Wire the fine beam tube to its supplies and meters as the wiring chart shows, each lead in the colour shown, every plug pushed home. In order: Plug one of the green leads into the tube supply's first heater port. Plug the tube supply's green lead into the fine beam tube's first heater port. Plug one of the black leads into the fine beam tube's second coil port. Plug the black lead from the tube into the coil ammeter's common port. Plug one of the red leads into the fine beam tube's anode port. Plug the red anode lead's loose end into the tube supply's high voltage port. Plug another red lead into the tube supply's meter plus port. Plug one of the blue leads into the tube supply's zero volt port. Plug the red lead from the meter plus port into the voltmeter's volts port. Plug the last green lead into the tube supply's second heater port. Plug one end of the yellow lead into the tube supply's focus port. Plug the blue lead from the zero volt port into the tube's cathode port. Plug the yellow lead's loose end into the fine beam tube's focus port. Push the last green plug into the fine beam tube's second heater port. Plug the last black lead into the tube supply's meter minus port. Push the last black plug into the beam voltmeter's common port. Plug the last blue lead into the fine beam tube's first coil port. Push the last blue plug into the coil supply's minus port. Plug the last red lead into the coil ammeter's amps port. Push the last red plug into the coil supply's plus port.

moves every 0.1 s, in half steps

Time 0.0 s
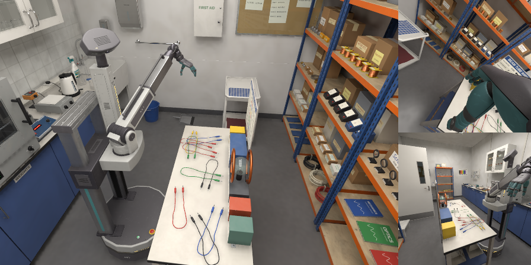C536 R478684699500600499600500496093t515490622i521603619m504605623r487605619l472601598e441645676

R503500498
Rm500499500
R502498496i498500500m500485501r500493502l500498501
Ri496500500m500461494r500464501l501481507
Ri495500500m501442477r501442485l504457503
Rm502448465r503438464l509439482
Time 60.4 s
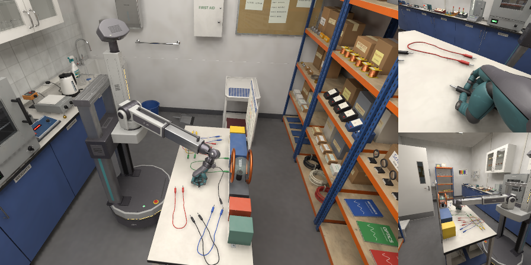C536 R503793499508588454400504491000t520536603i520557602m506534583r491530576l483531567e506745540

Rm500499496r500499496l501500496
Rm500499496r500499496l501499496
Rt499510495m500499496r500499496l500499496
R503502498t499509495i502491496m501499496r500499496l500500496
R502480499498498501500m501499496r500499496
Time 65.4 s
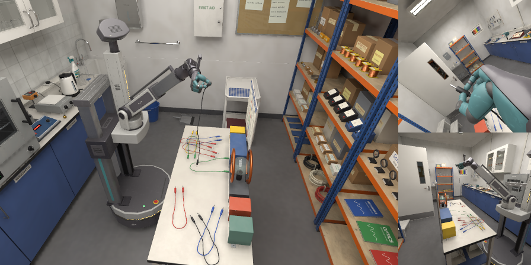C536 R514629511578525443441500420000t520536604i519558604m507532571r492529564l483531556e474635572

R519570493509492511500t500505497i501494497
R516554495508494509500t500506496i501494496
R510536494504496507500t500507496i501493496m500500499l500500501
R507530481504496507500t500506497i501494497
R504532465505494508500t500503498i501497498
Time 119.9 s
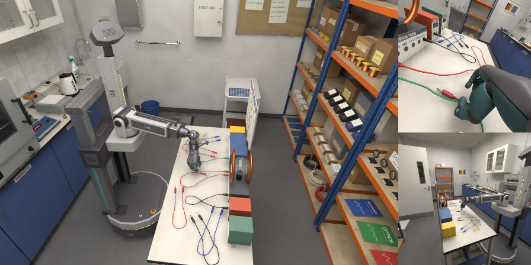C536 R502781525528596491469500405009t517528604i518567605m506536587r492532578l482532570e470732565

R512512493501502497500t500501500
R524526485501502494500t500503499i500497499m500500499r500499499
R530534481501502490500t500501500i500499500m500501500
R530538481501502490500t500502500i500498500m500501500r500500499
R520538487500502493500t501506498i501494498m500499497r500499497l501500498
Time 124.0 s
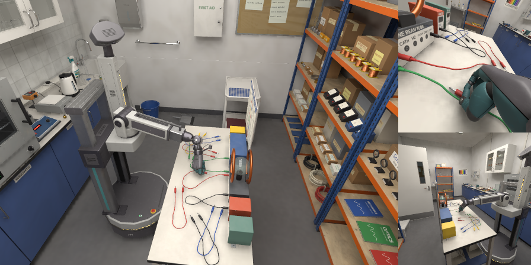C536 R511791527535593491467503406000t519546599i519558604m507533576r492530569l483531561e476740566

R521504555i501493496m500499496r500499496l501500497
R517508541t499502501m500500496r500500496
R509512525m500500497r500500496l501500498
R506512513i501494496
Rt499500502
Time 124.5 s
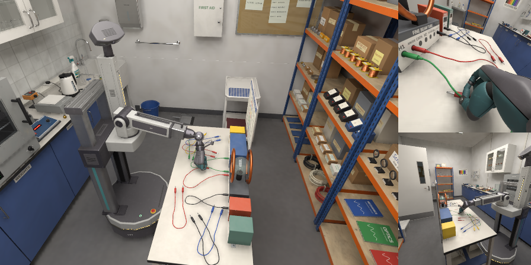C536 R514791536535593491467503406000t519547598i519558604m507533571r492529565l483531557e479741573

Rm500500499r499500498
R504512502
hold
hold
Rt499499503i501494497m500500501r500500499l500500501
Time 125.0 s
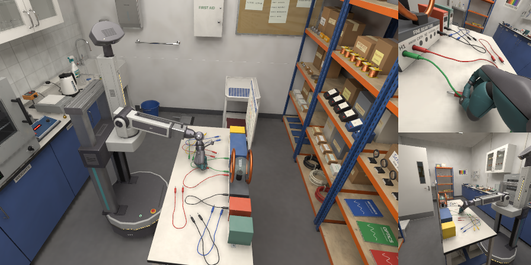C536 R514791536535593491467503406000t519547598i519558603m507533570r492529564l483531557e479741573

Rt499492507i500500499m500500505r500500503l500500505
Rt498485506i499506501m500502512r500501506l500501511
Rt498483507i499509502m499503514r499502511l500501508
Rt498481508r499502509l500501506
Rt498482508m499502507r499502506
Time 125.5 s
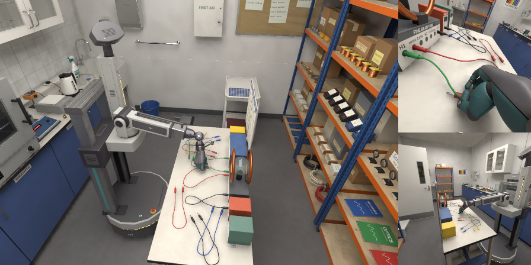C536 R514791536535593491467503406000t519539597i518566605m506535584r492530575l482531566e479741574

Rt498480509m500501503r500501503l500501502
R503512498500500500500t498483508l500501504
Rt500495503l500501504
Rt499498501
R503504501t499500501
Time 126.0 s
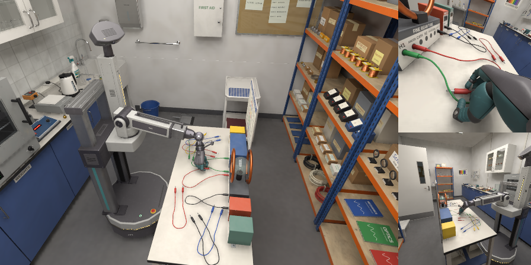C536 R514791536535593491467504406013t518524604i518567605m506536587r491531578l482532570e479741573

Rt499500501
R501496502t499501501
R498480501i499500500
R488464503500500504500t500501500
R472458508499500510500t501502499
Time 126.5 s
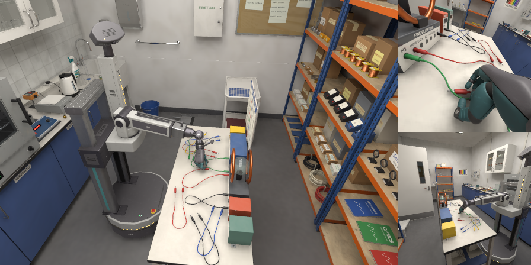C536 R513788537535593491467503406011t517526605i518567605m506536587r491531578l482532570e478737574

R469462510498500511500
R475474509498500508500t500502499
R487486506
R497496502499500503500
hold
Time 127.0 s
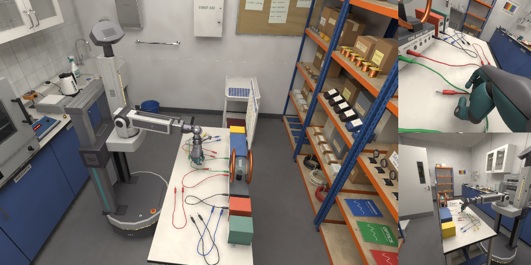C536 R507781539528595490467500406009t517528604i518567605m506536587r491531578l482532570e475732576

hold
hold
hold
hold
hold
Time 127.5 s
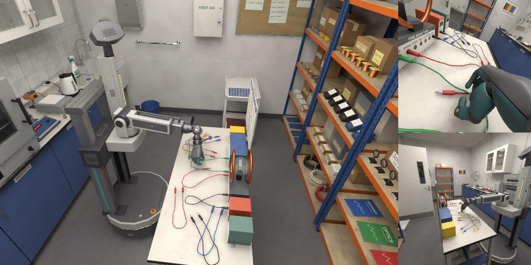C536 R507781539528596490467500406009t517528604i518567605m506536587r491531578l482532570e475732576

hold
R511506495502492499500t500502500i500498499
R525512491502480496500
R539518487501466494500t501505498i501494497m500499497r500499497l501500498
R550522482502458492500t500501500i500499500m500501500r500500499l500500501
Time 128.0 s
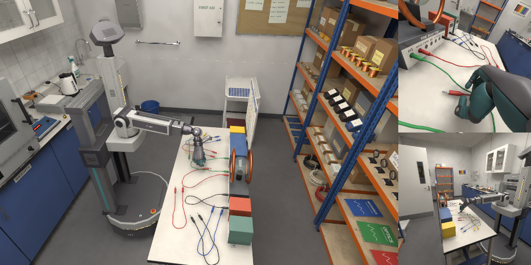C536 R512783538531595496481501402006t517530604i518565604m506536586r492531578l482532570e474734573

R551522484502458492500t500503499i500497499m500500499r500500499l501500500
R544524487502464492500t500499501i500502501m500501502r500500501l500500502
R525528491501478494500i500501501
R508528495501490497500
R491520496
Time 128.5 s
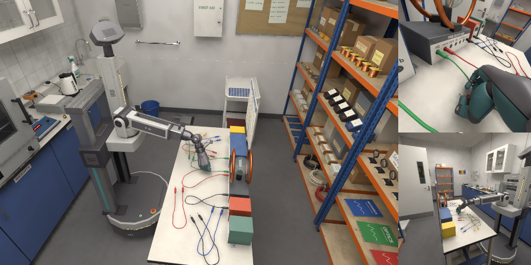C536 R521790535535593506508503400005t518531604i518565605m506536587r492531579l482532570e474740567

R477510498
R470504498
R472504497
R483512499
R494518499t500501500i500498500
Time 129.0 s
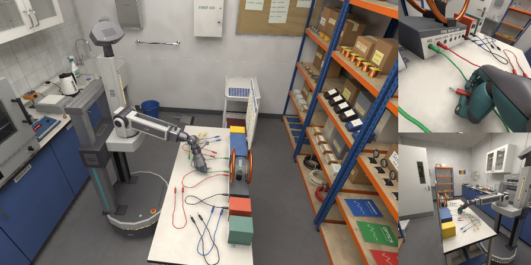C536 R515792535536593506508503400005t518531604i518564604m506536587r492531579l482532570e468742567

R500518500t500505500i500497500
Ri500497501
R502516499i500497501
Ri500497502
Rt498499501i499500502
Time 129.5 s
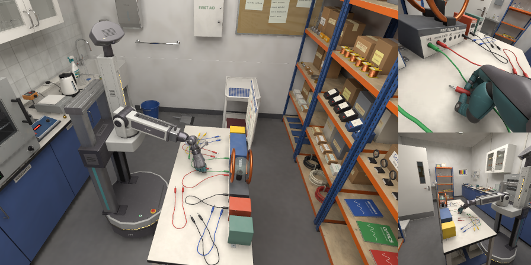C536 R514793535536593506508503400000t520534602i519558602m506536587r492531579l482532570e468742567

Rt498504499i500496499m500499497r500499497l501500498
Rt499510497i501492497m500498496r500499496l501499496
Rt499511496i501491496m500498496r500499496l502499496
Ri502491496m500498496r500499496l502499496
Rt499510496m500498496r500499496l502499496
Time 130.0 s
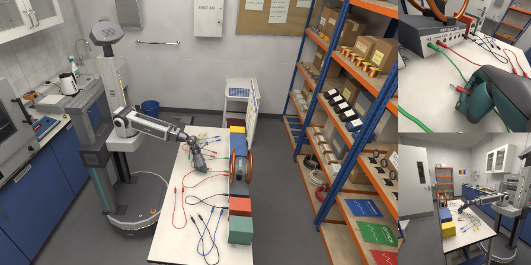C536 R514793535536593506508503400000t520536602i519558602m506534583r492530575l483531566e468742567

Rm500498496r500499496l501499496
Ri501490496m500499496r500499496l501499496
R505512497m500499496r500499496
R505500497m500499496r500499496l500500498
R506484498i496491495m500499496r500499496l500500498
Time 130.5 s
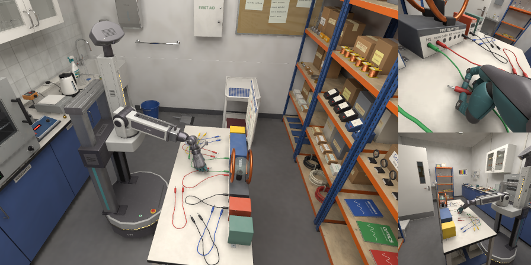C536 R514792535536593506508504400000t520536604i526557603m506532576r492529570l484530560e468742566

R504458500500504500500t499510494m501499496r500499496l500501499
R503434505500508500500t500508495i496494497m501500496r500500496l500501499
R515420524498512501500t501507496i500494497l500501499
R527418547498514501500t501508495i501493497m500501498r500500497l500501499
R529448579497514499500i501492496m500501498r500500497
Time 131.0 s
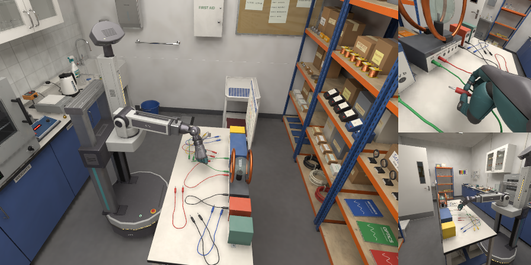C536 R517774540536593503500503400000t517537605i520557603m507532571r492528566l483531557e472727572

R529488602497514499500t501510494i501491495
R541516602497512499500t502511493i502491494
R552532583498510501500t501511493r500501498
R554544551
R549548521500502500500i498492495
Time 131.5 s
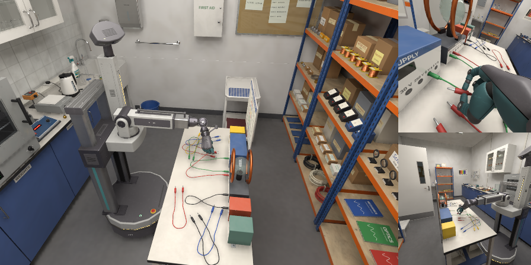C536 R527777562536593496490500401000t517537605i524556603m507533570r492528564l483531557e485731593

R537536503
R525522498
R513508499t503509494i501492496
Rt502506496i501495497
R501500497t501505497i500496498
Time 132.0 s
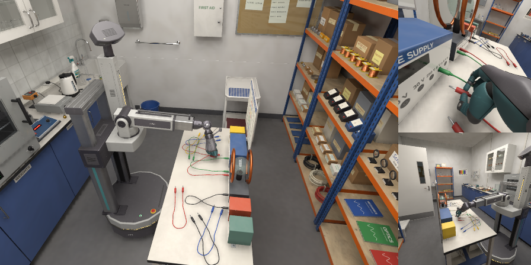C536 R534784563536593496489500401000t517537605i520556603m507533570r492529564l483531557e491736594

Rm500500501
hold
Rl501500501
hold
hold
R513500499501498502500t501504497m500500501r499501499l500500502
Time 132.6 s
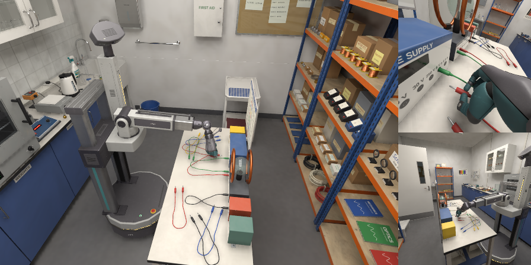C536 R534784563536593496489500401000t518537605i519557604m507533571r493529564l483531557e491736594

R527498497m499500502r499501500l500500503
R533496496500496500500t501503498i501496498m499500503r499501501
R533496496500496500500t500503498m500500503r500500501l501500503
R531496497m500501503r500500501l501500503
R528498496500498500500m500501503r500500501l501500503
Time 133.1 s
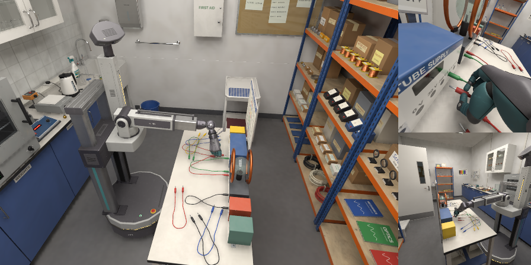C536 R542783562535594498492500400000t518537605i519557604m507533574r492529567l483531559e499735592

R524500497
R519500497500498500500m500500502r499500501l500500503
R513500499i500497498
R509500499
R506500498t500502498m500500501
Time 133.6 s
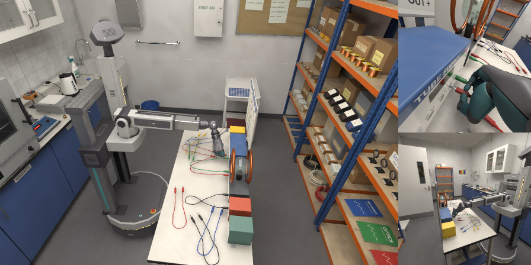C536 R546783562535594498493500400000t518537605i519557604m507533577r491530570l482531562e503735592

Rr500500499
hold
hold
hold
R504500500
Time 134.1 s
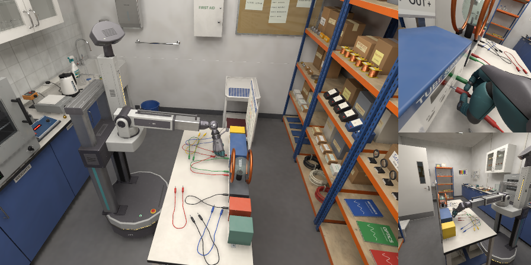C536 R547783562535594498493500400000t518537604i519557604m507533577r492530570l482531562e503735592

R508500497
R509500499
R511500498
R511500498t499503498i501495497
R509500499m500500498r500500497l501500500
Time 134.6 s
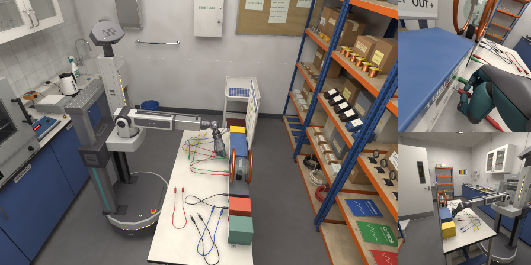C536 R549782562535594498493500400000t517537604i519557604m507533577r492530570l482531562e505735592

R506502498t500504498i501494497m500500497r500500496l501500498
Rt501505497i501494496m500499496l501500497
Ri501493496m500499496r500500496l501500497
Rm500500496r500500496
Rt501504498i501495497m500500498r500500497
R502500499t500501499i500498499m500500501r500500501l500500501
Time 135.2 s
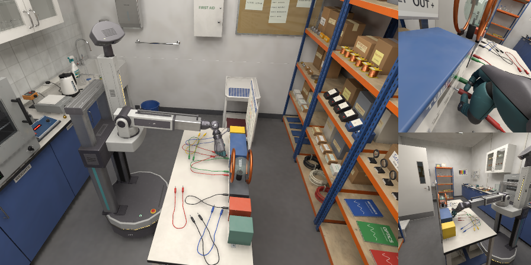C536 R549783561535594498493500400000t516537605i519557603m507533571r492529565l483531558e505735592

Rt500499500i500501500m500500502
Rm500500502
R500500500t500498500i500501500
R497500499t500497500i499504501m500501503r500500503l500500502
R496500500t501497500i499505501m500500506r499501507l500501505
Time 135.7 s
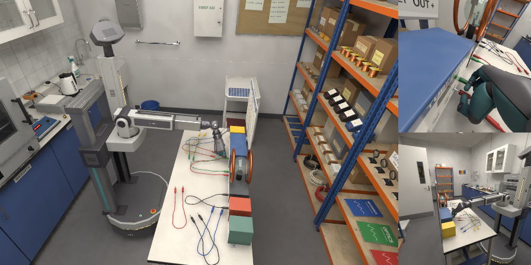C536 R549782562535594498493500400000t516535605i519558604m507533574r492529567l482531559e505734592

R494502499m500500507l500501508
R493502500m499500507r499502507l500501507
Rr500501503l500501504
Rm500501503r500501503l500501502
Rt501500499m500501502l500501502
Rm500501502r500500502l500500504
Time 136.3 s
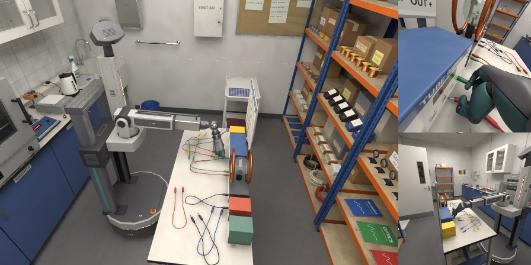C536 R548783562535594498493500400000t517533604i518563604m507533583r491531577l482532567e504735592

Rm500501502
Rm500501502l500500502
R499498498t500498500i500502500m500501502
R486494500500502500500t500495501i500505501m500502501
R472492504500504500500
R467494507500516496500t500497500m500501501
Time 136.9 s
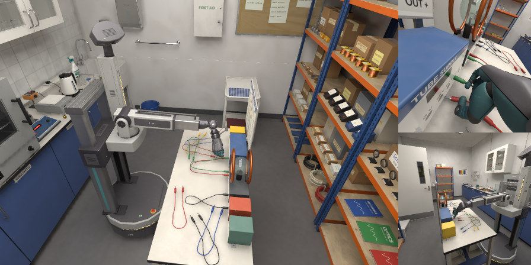C536 R544782562535594497492500400008t518529604i518567605m507536586r491531579l482532570e501734592

R468496509499528491500i499501500
R478498507497526492500
R489500505500518496500
R497500502
R500500500500502500500
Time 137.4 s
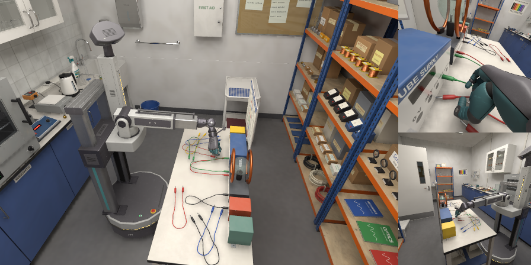C536 R539781564540591490474500403009t518528604i518568605m507536587r491531579l482532570e499734597

hold
hold
hold
R506496506502500499500t499496500i499503500
R511490514502498496500t499493501i499507500
R513488518501498494500t499491502i499510500
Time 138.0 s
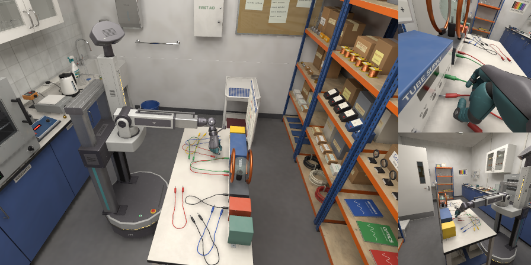C536 R540780565541591490474501403014t517525604i517570605m507536587r491531579l482532570e499733598

R512488516501500494500t498489504i498511503
R512488516503498493500t498489507i499509507
R513488518503498493500t499488512i499511512
R513488518502498496500t499489513i499511513
R513490513502498496500t500489510i500509509
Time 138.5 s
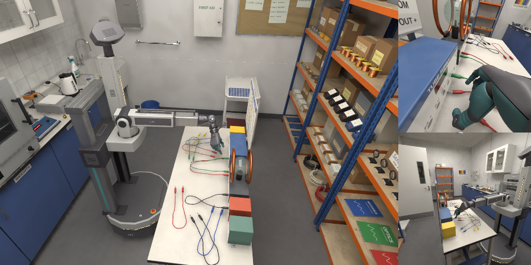C536 R544776571546589493476504403039t515508617i515588618m507536587r491531579l482532570e500731601

R509494506t502490505i501508503
R503498501t502491502i501508499
hold
hold
Rt498498500
Rt498499500
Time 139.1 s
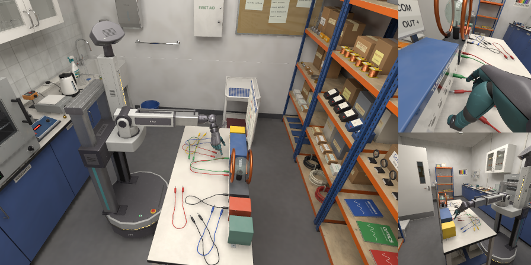C536 R545775571547588493476505403057t517496622i516599620m507536587r491531579l482532570e500730602

hold
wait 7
R508516497t500503500i500498501
R516532495
R515536493t499500500i500501500
R511536495t500498500i500501500
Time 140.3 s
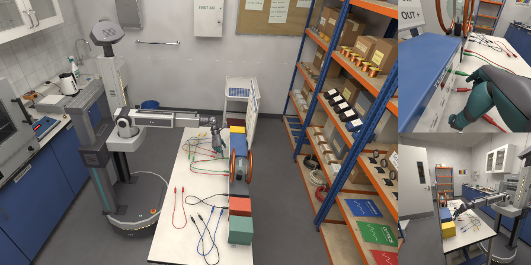C536 R547781571547588493476505403055t515497622i516598620m507536587r491531579l482532570e503735601

R510534496
R506528498t500499500
R503518508
R502506518
R502502522
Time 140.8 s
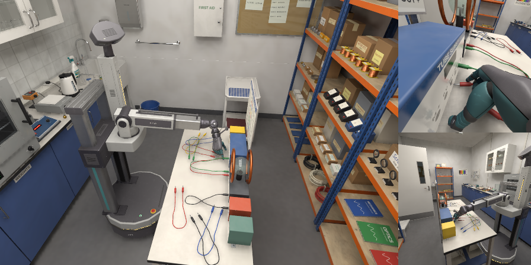C536 R548787573547588493476505403058t515495622i516599620m507536587r491531579l482532570e504740603

R503500524
R502500525
R502500525
R502500522
R502498518t500501500i500498501
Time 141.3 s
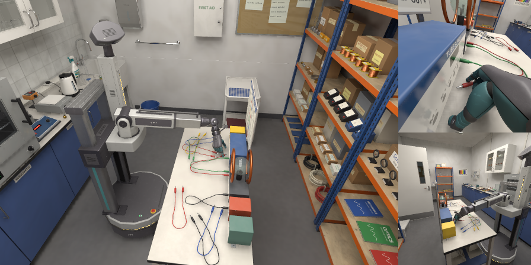C536 R549787579547588493476505403058t515495622i516599620m507536587r491531579l482532570e504740609

R499488506t500505500i500495501
R494476490501498502500t500508500i499492502
R484478479498492504500t500509498i499491497
R475486476497484507500t500511492i500490492
R471490473497482507500t500510488i501490487
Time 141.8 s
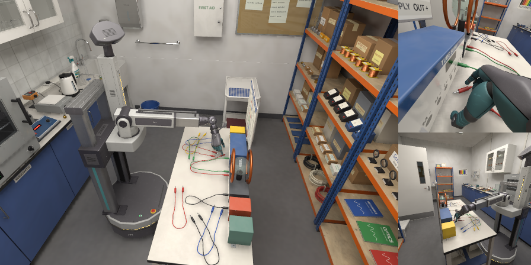C536 R546783578545589494480504402044t515504621i515589621m507536587r491531579l482532570e500736606

R472490471497482507500t500509488i501490486
R475492476497484507500t501509491i501490491
R482494483496488505500t501509493i501490495
R491496489t501510495i501491498
Rt501510497
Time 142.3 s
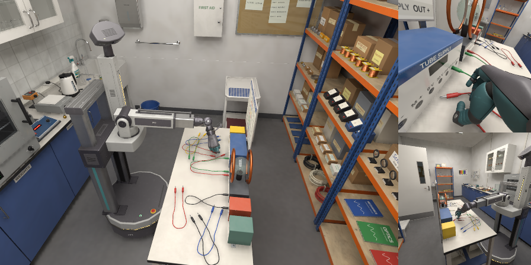C536 R539781572541591498495500400019t516520605i517572605m507536587r491531579l482532570e492734600

Rt501504499i501495500
Rt501503499
Rt500502500
hold
Rt500500499i500498499r500500499
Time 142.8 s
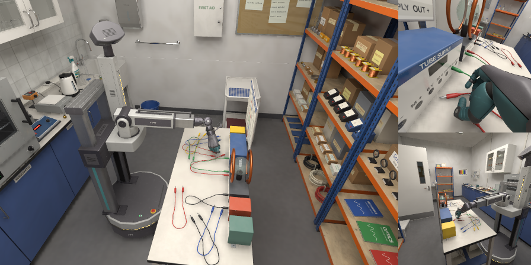C536 R539781572541591498494500400010t517527604i518567605m507536587r491531579l482532570e493734600

Rt500503499i500495498m500499497r500499497l501500498
R502502499500498500500t501502500i500499500m500501500r500500499l500500501
R505506497502488499500t500500501i500499500
R510512494502476496500t501504499i501496499m500500499r500500498l501500500
R518520491504462495500t500502500i500500501m500500501r500501500l500501501
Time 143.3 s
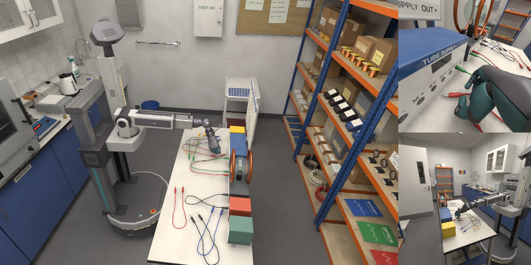C536 R541783572542591504508501400005t518530603i518563604m507536586r491531577l482532569e491735598

R523526488505454492500t500503499i500497499m499500500r500500499
R523526488505454492500t499500501i499503501m499500501r500500501
R519526488504460495500
R512528493502474496500t500499501m500500501
R505530497i500501500
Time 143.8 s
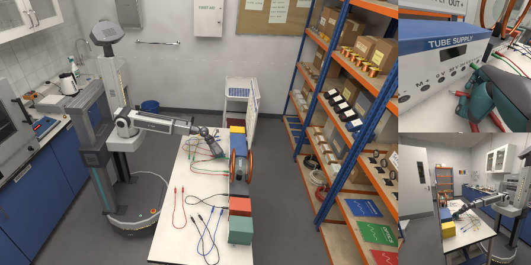C536 R546790570542588521540503408005t517531604i518565605m506536587r491532579l482533570e487742586

R501528497502498499500
R499524498t500502500i500498500
R500518500t500505500i500496501
hold
Ri500497501
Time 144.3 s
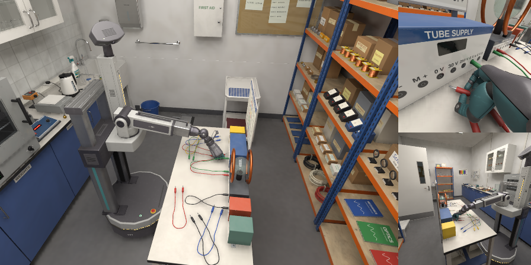C536 R545792570542588522541503409000t519533603i519560603m506536587r491532579l482533570e486745586

Ri500497501
Rt498499500i500500501r500500499
Rt499503498i501496499m500499497r500499496l501499498
Rt499510496i501491496m500498496l502499496
Rt499511496i501491496m500498496r500499496
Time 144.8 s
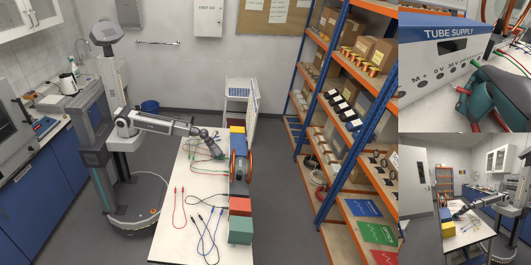C536 R545793570542588522540503409000t520536602i519558602m506535584r491531576l482532568e486745586

Rt499510496i502491496m500498496r500499496l502500496
Rm500498496r500499496l501499496
R503512501500500500500m500499496r500499496l501499496
Ri500490495m501499496r500499496l501499496
Rm501499496r500499496l501500496
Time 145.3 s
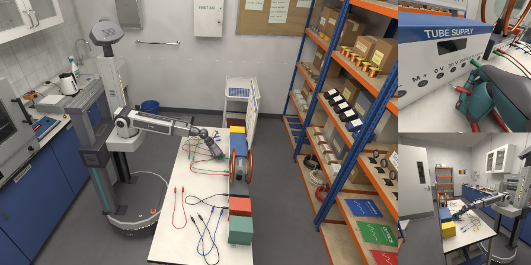C536 R545793570542588522541503409000t520537603i521558603m506533579r492530572l483531562e486745586

Rm501499496r500499496
Rm500499496r500499496l500500497
Rm500499496r500500496
Rm500500497r500500496l500500498
hold
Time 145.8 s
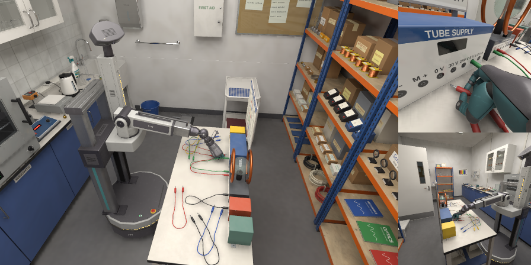C536 R545793570542588522541503409000t520537603i519558602m507531572r492529566l483531557e486745586

R503510501m500501498r500500497
R499496503
R496476505500506500500t499508496i502491496m500501498r500500497
R484456505500518500500t499506496i501492496
R471446499500532500500t499503497i500495497
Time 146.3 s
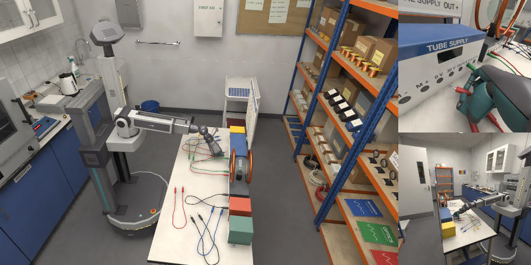C536 R544787571543588519535503406000t519537604i520558603m507533570r492528564l483531556e485740588

R464452488497544499500i500495498
R462466474496550500500t500504497i501494497
R474492467496546500500i501493496
R492512469496538500500t500506496i501492495
R507520477498526501500i502491495
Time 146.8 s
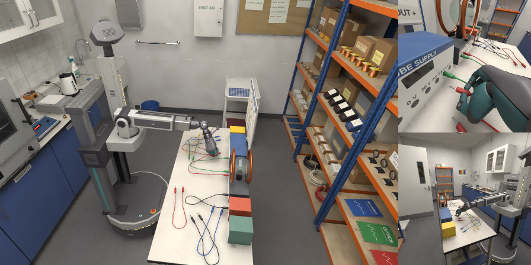C536 R536782563547588497493500400000t518537604i519558603m507533570r492528564l483531556e486736594

R513518487498512501500t501508495i502491495
R510510494t500505497i501494497
Rt500502498i500496498
Rr500501499l501500501
Rm500500501l501500502
